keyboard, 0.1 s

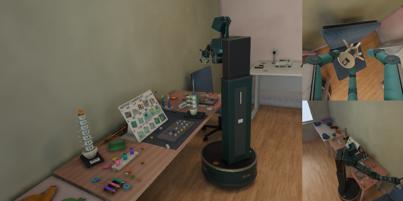R 590 546 2726, 6 83 55, 100 -8 1, 61, tips 0 -45 153, 43 25 153, -18 10 154. Base. Camera 841, -4 33 94, 99 12 0

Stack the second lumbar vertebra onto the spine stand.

> r2 x15
